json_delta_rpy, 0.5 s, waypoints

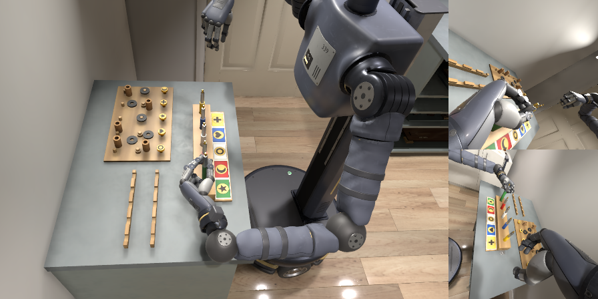R 348 -207 226, 0 0 -100, 69 73 0, 35, tips 15 22 124, 24 72 125, 6 72 125, -10 40 67, -21 39 60. L 459 184 134, -46 -88 8, -88 47 7, 6, tips 16 -34 125, 24 -55 126, 7 -56 125, -10 -43 56, -22 -41 51. Base. Camera 571 695 829, -19 -61 -77, -98 21 8

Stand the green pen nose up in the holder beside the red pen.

{"right": {"position": {"x": -0.1, "y": -0.2, "z": 0.1}, "thumb": {"thumb_x": 0.2, "thumb_y": -0.1, "thumb_z": 0.0}, "index": {"index_x": 0.0, "index_y": 0.1, "index_z": 0.0}, "middle": {"middle_x": 0.0, "middle_y": 0.2, "middle_z": 0.1}, "ring": {"ring_x": -0.2, "ring_y": 0.4, "ring_z": -0.5}, "little": {"little_x": 0.7, "little_y": 0.1, "little_z": -0.5}}, "left": {"position": {"x": -0.2, "y": -0.1, "z": -7.0}, "rotation": {"roll": 0.2, "pitch": -0.3, "yaw": 0.0}, "grip": 0.00, "thumb": {"thumb_x": 3.6, "thumb_y": -21.8, "thumb_z": -7.9}, "index": {"index_x": -2.9, "index_y": 12.5, "index_z": -5.3}, "middle": {"middle_x": -1.5, "middle_y": 9.1, "middle_z": -4.3}, "ring": {"ring_x": -0.2, "ring_y": 0.6, "ring_z": 0.4}, "little": {"little_x": 0.5, "little_y": 0.4, "little_z": 0.9}}, "base": {"forward": 0.3, "left": 0.0, "turn_left": 0.0}}
